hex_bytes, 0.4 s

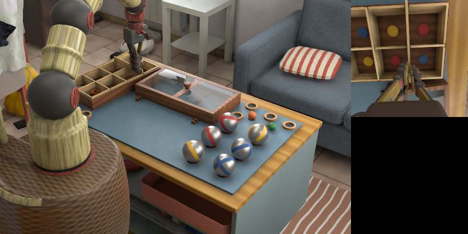R -163 966 1880, -1 100 1, 69 0 72, 3. Base. Camera 1045, 0 54 84, 100 0 0

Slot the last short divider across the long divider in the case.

7F97FB87E800800800FFF800800800
